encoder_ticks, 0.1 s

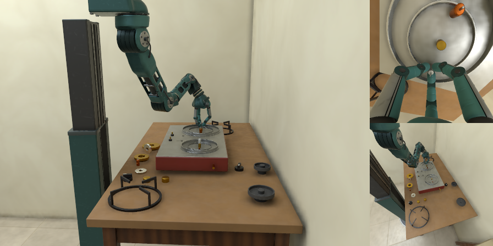R joints -59 29 84 -39 -98 -116, 381 366 101, 0 0 -100, -96 27 0, 7, tips 0 -12 152, 9 5 152, -11 6 152. Torso joints 760. Base. Camera 229 -1298 527, 4 97 -24, 100 -4 -1
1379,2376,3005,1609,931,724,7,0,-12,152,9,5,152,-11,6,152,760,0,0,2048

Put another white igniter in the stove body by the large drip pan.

1379,2375,3000,1610,936,728,0,0,-5,149,0,0,147,-2,0,146,760,0,0,2048
